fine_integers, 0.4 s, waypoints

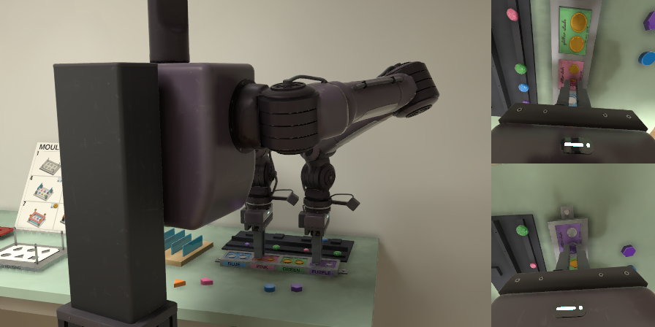R 453 -133 36, 0 0 -100, -98 -22 0, 12. L 419 10 36, 0 0 -100, -98 -22 0, 12. Base. Camera -696 -564 497, 86 47 -18, 48 -88 -1
45309,-13350,3611,-24529,19583,13,1175,41935,1022,3647,24486,-19618,-9,1189,0,0,0

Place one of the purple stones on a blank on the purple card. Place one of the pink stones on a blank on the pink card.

45326,-13320,3331,-24521,19609,-12,0,41986,1019,3369,24522,-19639,-21,0,-1,3,1
